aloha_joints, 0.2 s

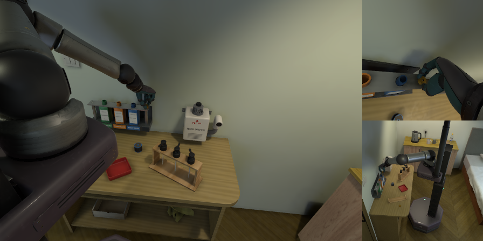R joints -57 78 -57 101 -52 -25 117, 600 105 201, 6 -1 -100, 98 -19 6, 9, tips 0 34 121, 25 52 122, 9 64 126, -10 43 56, -22 42 51. Torso joints 790. Base. Camera -127 -327 676, 79 25 -55, 35 -93 8
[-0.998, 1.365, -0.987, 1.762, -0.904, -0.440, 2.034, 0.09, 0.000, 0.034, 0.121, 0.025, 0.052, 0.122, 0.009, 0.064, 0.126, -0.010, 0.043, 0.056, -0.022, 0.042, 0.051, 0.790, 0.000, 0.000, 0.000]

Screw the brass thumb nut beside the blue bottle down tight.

[-0.920, 1.236, -0.816, 1.727, -1.095, -0.142, 2.240, 0.00, 0.029, 0.066, 0.107, 0.022, 0.047, 0.119, 0.005, 0.041, 0.114, -0.010, 0.043, 0.056, -0.022, 0.041, 0.051, 0.790, 0.000, 0.000, 0.000]
